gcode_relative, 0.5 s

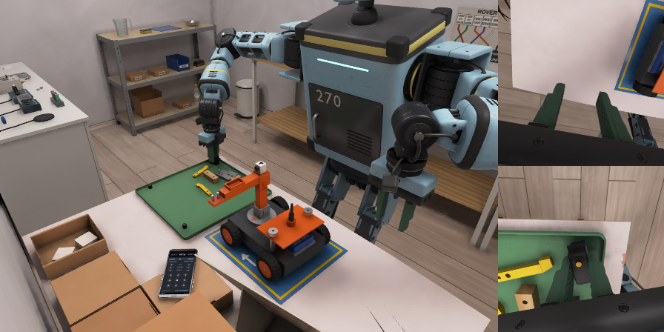R 274 -445 832, 0 0 -100, -97 -26 0, 19. L 362 336 1048, 0 0 -100, -2 -100 0, 42. Base. Camera 945 579 1517, -55 -66 -51, -76 65 -2

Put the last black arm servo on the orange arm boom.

T1 G91 G1 X10.3 Y18.3 Z57.8 A-0.2 B0.6 C6.1 S0.0
